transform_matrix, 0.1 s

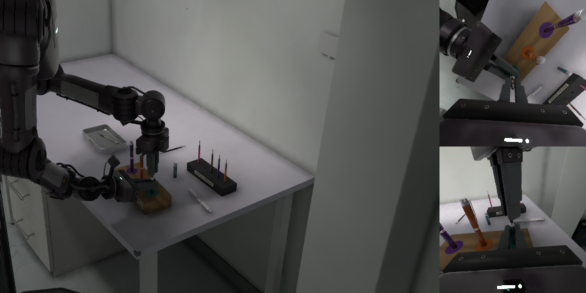R 374 30 75, 92 33 -21, 34 -94 0, 9. L 375 29 124, 0 0 -100, 60 80 0, 9. Base. Camera 204 -1387 998, 22 85 -48, 97 -22 6
right matrix: 0.197 0.339 0.920 0.374 0.069 -0.941 0.332 0.030 0.978 -0.002 -0.209 0.075; gripper: 0.009
left matrix: -0.800 0.600 -0.001 0.375 0.600 0.800 0.000 0.029 0.000 -0.001 -1.000 0.124; gripper: 0.009
base: 0.000 0.000 0.000

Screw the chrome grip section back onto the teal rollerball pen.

right matrix: 0.197 0.339 0.920 0.374 0.070 -0.941 0.332 0.030 0.978 -0.001 -0.209 0.075; gripper: 0.000
left matrix: -0.800 0.600 -0.001 0.376 0.600 0.800 0.000 0.029 0.001 0.000 -1.000 0.120; gripper: 0.000
